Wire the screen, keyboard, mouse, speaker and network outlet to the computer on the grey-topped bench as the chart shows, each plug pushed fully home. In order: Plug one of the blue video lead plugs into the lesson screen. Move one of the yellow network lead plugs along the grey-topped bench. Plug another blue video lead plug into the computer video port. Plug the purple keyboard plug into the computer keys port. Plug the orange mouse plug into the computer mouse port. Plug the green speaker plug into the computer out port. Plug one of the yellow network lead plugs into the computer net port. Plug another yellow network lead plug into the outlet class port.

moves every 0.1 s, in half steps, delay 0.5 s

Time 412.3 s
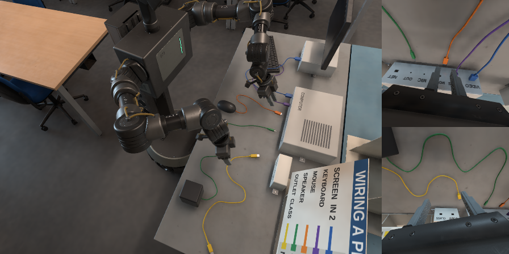C559 R516724345526597499506500600075e439650334 L580740420543587474553500585025e563662494

L508514497
L515530491
L521542487
L523546486
L521546487
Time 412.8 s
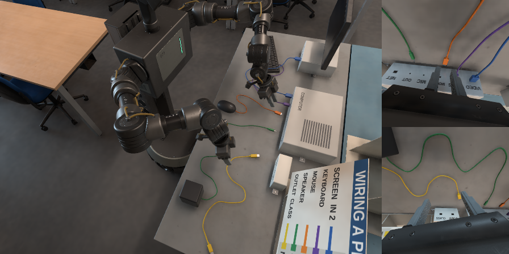C559 R516724345526597499506500600075e439650334 L580740420543587474553500585025e564662494

L518538488
L515526491
L509518495
L503510497
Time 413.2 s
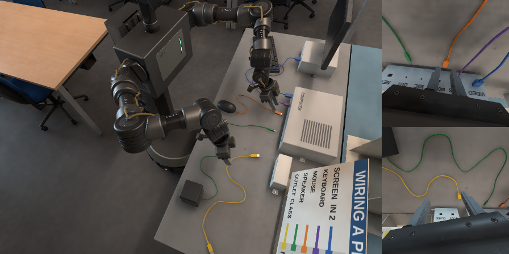C559 R516724345526597499506500600075e439650334 L584748417542587474553499585025e564668492

hold
hold
L499500502499500502475
hold
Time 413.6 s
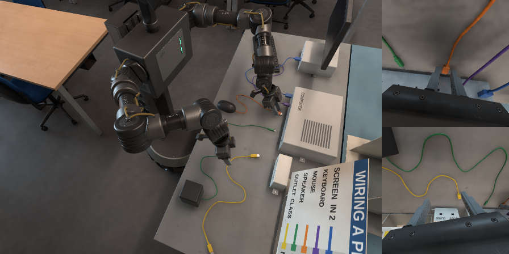C559 R516724345526597499506500600075e439650334 L587754415542587474553499585025e564673490

hold
hold
hold
hold
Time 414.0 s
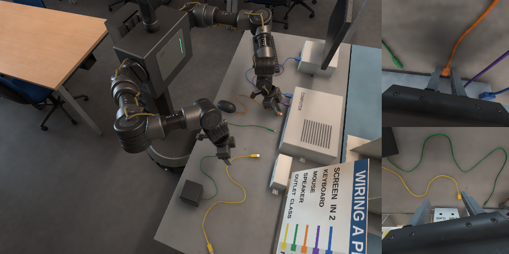C559 R516724345526597499506500600075e439650334 L587755415542587474553500585025e564674490

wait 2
L493484506e499480502
L485468509500502500500
L484466506500512500500
L484476502500524500500
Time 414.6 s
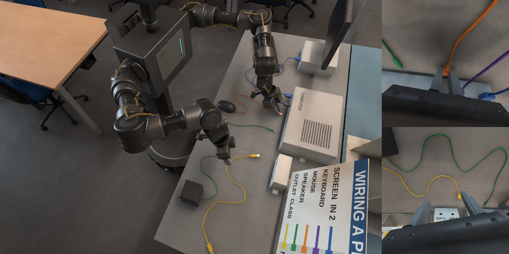C559 R516724345526597499506500600075e439650334 L587755415542587474553500585015e564674490

L485476500500530500500
L486474498500526500500
L488478493500502500500
L492484488500478500500
